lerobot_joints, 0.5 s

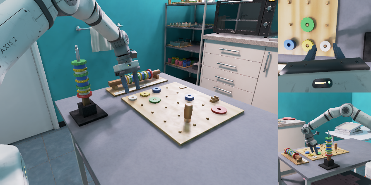R joints -35 55 66 -18 70 -51, 631 313 63, 3 -34 -94, -100 -7 -1, 51. Torso joints 443. Base. Camera 227 -328 389, 51 75 -42, 81 -58 -4
{"j1.pos": -34.6, "j2.pos": 54.9, "j3.pos": 66.4, "j4.pos": -18.4, "j5.pos": 69.9, "j6.pos": -51.3, "grip.pos": 47, "t1.pos": 443.2, "forward.pos": 0.0, "left.pos": 0.0, "turn_left.pos": 0.0}

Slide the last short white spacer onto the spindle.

{"j1.pos": -34.6, "j2.pos": 57.4, "j3.pos": 67.0, "j4.pos": -18.8, "j5.pos": 66.9, "j6.pos": -50.2, "grip.pos": 47, "t1.pos": 443.3, "forward.pos": 0.2, "left.pos": 0.0, "turn_left.pos": 0.0}
